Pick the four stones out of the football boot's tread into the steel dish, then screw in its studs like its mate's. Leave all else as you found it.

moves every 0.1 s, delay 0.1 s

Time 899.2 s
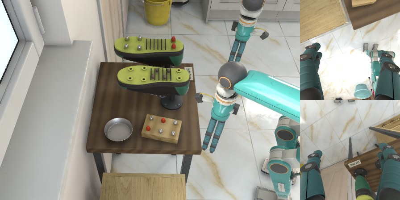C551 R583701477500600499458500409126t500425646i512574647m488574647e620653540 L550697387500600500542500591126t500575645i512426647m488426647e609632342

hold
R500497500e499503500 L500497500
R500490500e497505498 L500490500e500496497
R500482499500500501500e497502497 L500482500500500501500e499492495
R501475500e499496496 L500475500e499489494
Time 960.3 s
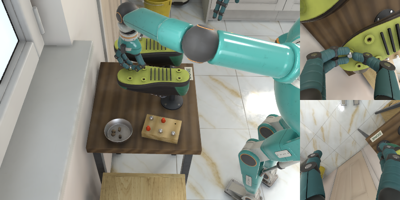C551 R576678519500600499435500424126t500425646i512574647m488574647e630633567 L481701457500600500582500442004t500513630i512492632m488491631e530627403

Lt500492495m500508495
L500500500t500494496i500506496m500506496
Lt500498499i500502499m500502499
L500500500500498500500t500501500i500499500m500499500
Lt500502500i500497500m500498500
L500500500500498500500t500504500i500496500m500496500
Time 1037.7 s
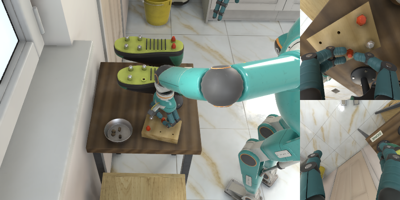C551 R576678519500600499435500424126t500425646i512574647m488574647e630633567 L511734421500600500427500568014t500516630i512485631m488485631e539629369

Le499498503
hold
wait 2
Lt500495500i500505500m500505500
hold
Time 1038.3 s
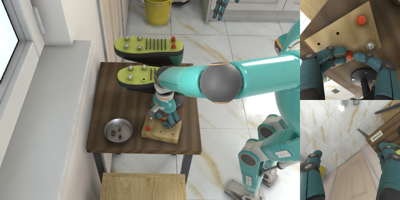C551 R576678519500600499435500424126t500425646i512574647m488574647e630633567 L511734421500600500427500568014t500516630i512485631m488485631e539628370

Li500505500m500505500
Lt500501500i500505500m500505500
Li500505500m500506500
Li500506499m500506499
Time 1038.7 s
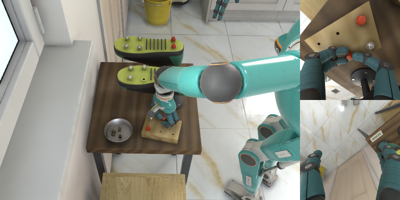C551 R576678519500600499435500424126t500425646i512574647m488574647e630633567 L511734421500600500427500568006t500513630i512490631m488490631e539628370

Lt500498499i500501499m500501499
Lt500494497i500502498m500502498
L500501500t500491495i500504496m500504496
Li500506496m500505496
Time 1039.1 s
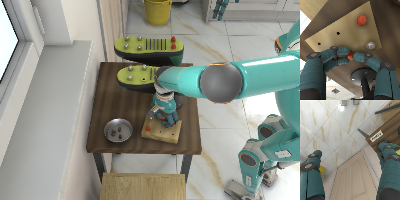C551 R576678519500600499435500424126t500425646i512574647m488574647e630633567 L511734421500600500427500568005t500514630i512491631m488492631e539628370

L500500500m500507496
L500498500
L500494500
L500491500i500507496
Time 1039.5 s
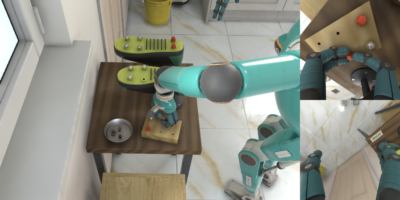C551 R576678519500600499435500424126t500425646i512574647m488574647e630633567 L511734421500600500427500568004t500513629i512491631m488491631e539628370

L500488500
L500485500
L500486500
hold
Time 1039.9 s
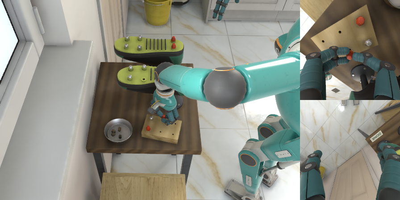C551 R576678519500600499435500424126t500425646i512574647m488574647e630633567 L511729421500600500427500568004t500513629i512491631m488491631e541629366

hold
hold
L500486500500490500500
L500470501500480500500
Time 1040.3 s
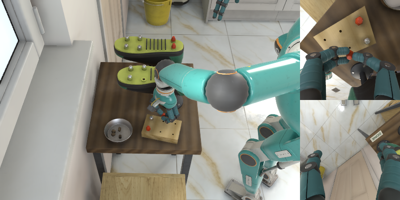C551 R576678519500600499435500424126t500425646i512574647m488574647e630633567 L511727421500600500427500568004t500513629i512491631m488491631e541629365

L500458501500471500500
L500453500500464500500
L500450501500460500500
L501451505500460500500
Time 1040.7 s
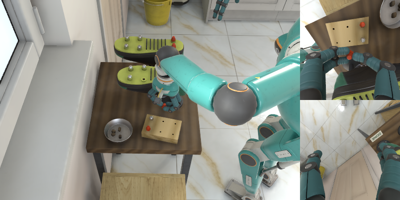C551 R576678519500600499435500424126t500425646i512574647m488574647e630633567 L511711421500600500406499534004t500513629i512491631m488491631e546632357

L506460519499460500500
L511472533499460499500
L515486543500460499500
L516495547500459500500
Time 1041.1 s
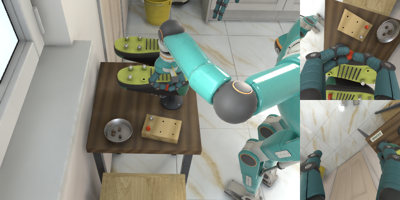C551 R576678519500600499435500424126t500425646i512574647m488574647e630633567 L514694428500600500403500476004t500513629i512491631m488491631e544629360

L516500547500459500500e487475542
L515501544501460500500
L514502537501459500500
L511503529501461500500
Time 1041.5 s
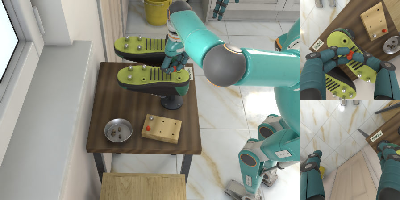C551 R576678519500600499435500424126t500425646i512574647m488574647e630633567 L521693448500600499434499425004t500513629i512491631m488491631e539618377

L507507518501467500500
L503509509500475500500
L500506503500486500500
hold
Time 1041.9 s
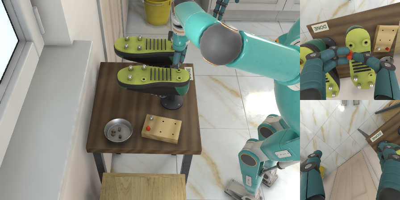C551 R576678519500600499435500424126t500425646i512574647m488574647e630633567 L524695457500600499477499403004t500513629i512491631m488491631e538614387

hold
L500500499
L501501499501500500500t500493498
L502505498501498500500
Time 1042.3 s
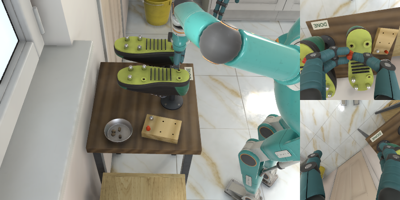C551 R576678519500600499435500424126t500425646i512574647m488574647e630633567 L524696457500600500481499402004t500513629i512491631m488491631e538614388

L504509496500495500500
L504510497499494499500
L502508499500495500500
L501507500
